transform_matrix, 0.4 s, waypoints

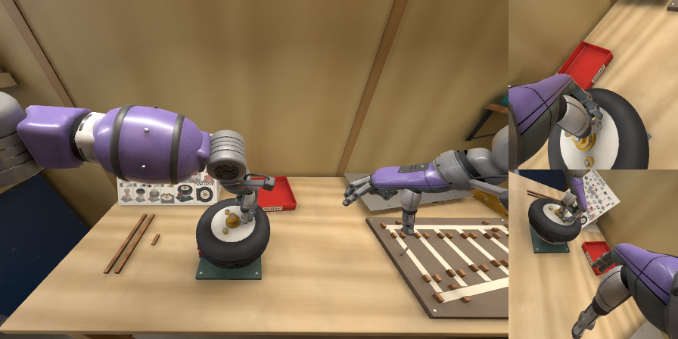R 416 -265 1070, 0 0 -100, 70 71 0, 96, tips 15 -12 123, 23 106 124, 6 106 125, -10 40 66. L 469 21 994, -24 9 -97, -92 30 26, 2, tips 15 -39 124, 24 -53 125, 6 -59 125, -10 -42 59. Base. Head 0 34. Camera 164 0 1359, 83 0 -57, 0 -100 0
right matrix: -0.709 0.705 0.003 0.416 0.705 0.709 -0.001 -0.265 -0.003 0.001 -1.000 1.070; gripper: 0.096; thumb: 0.015 -0.012 0.123; index: 0.023 0.106 0.124; middle: 0.006 0.106 0.125; ring: -0.010 0.040 0.066
left matrix: -0.308 -0.920 -0.241 0.469 -0.951 0.295 0.089 0.021 -0.010 0.257 -0.966 0.994; gripper: 0.002; thumb: 0.015 -0.039 0.124; index: 0.024 -0.053 0.125; middle: 0.006 -0.059 0.125; ring: -0.010 -0.042 0.059
base: 0.000 0.000 0.000
head: 0.001 0.600

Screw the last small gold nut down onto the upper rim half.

right matrix: -0.709 0.705 0.003 0.416 0.705 0.709 -0.001 -0.266 -0.003 0.001 -1.000 1.070; index: 0.023 0.106 0.125; middle: 0.007 0.107 0.125
left matrix: -0.387 -0.891 -0.236 0.468 -0.922 0.373 0.102 0.021 -0.003 0.257 -0.966 0.993; gripper: 0.000; thumb: 0.016 -0.054 0.118; index: 0.022 -0.046 0.122; middle: 0.006 -0.050 0.122; ring: -0.010 -0.042 0.058
